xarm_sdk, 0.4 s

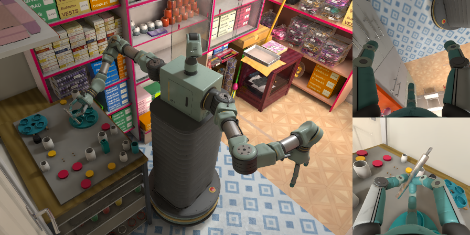R 459 -469 161, 94 17 -29, 11 -97 -23, 8, tips 0 -16 145, 6 8 142, -6 7 142. L 49 607 244, 0 0 -100, 0 -100 0, 142, tips 0 82 147, 71 -41 147, -71 -41 147. Base. Camera 949 682 1270, -55 -45 -70, -66 76 3
right.set_servo_cartesian([459.1, -469.4, 161.0, -141.1, -68.3, -30.6])
right.set_gripper_position(45)
right.move_thumb(0.0, -16.0, 145.3)
right.move_index(6.1, 7.5, 142.1)
right.move_middle(-6.2, 7.5, 142.1)
left.set_servo_cartesian([48.9, 606.8, 244.4, 180.0, 0.1, 0.0])
left.set_gripper_position(850)
left.move_thumb(0.0, 82.0, 146.6)
left.move_index(71.1, -41.1, 146.5)
left.move_middle(-71.1, -41.1, 146.5)
base.move(0.0, 0.0, 0.0)

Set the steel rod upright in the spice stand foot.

right.set_servo_cartesian([421.9, -496.2, 165.5, -118.6, -67.9, -70.2])
right.set_gripper_position(0)
right.move_thumb(0.0, -1.5, 138.1)
right.move_index(-3.1, -1.5, 135.2)
right.move_middle(3.9, -2.0, 134.5)
left.set_servo_cartesian([49.2, 606.9, 244.3, 179.9, 0.1, 0.0])
base.move(-0.1, -0.1, 0.0)
